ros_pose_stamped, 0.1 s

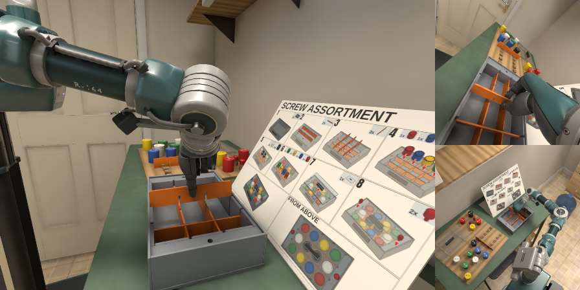R 408 -504 968, 7 11 -99, 27 96 12, 0, tips 15 40 124, 16 53 126, 6 45 62, -10 43 55, -22 42 51. Base. Camera 284 -881 1162, 42 88 -25, 91 -42 3
pose: {position: {x: 0.4082, y: -0.5035, z: 0.9675}, orientation: {x: 0.136, y: 0.989, z: 0.057, w: 0.026}}
gripper: {position: 0.0000}
thumb: {thumb_x: 0.0145, thumb_y: 0.0397, thumb_z: 0.1242}
index: {index_x: 0.0164, index_y: 0.0528, index_z: 0.1260}
middle: {middle_x: 0.0063, middle_y: 0.0453, middle_z: 0.0624}
ring: {ring_x: -0.0104, ring_y: 0.0433, ring_z: 0.0555}
little: {little_x: -0.0219, little_y: 0.0416, little_z: 0.0506}
base: {forward: 0.0000, left: 0.0000, turn_left: 0.000}

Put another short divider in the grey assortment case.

pose: {position: {x: 0.4089, y: -0.5029, z: 0.9653}, orientation: {x: 0.132, y: 0.989, z: 0.057, w: 0.020}}
thumb: {thumb_x: 0.0176, thumb_y: 0.0487, thumb_z: 0.1212}
index: {index_x: 0.0181, index_y: 0.0439, index_z: 0.1225}
middle: {middle_x: 0.0063, middle_y: 0.0445, middle_z: 0.0632}
ring: {ring_x: -0.0106, ring_y: 0.0437, ring_z: 0.0552}
little: {little_x: -0.0214, little_y: 0.0416, little_z: 0.0506}
base: {forward: -0.0002, left: -0.0002, turn_left: 0.000}
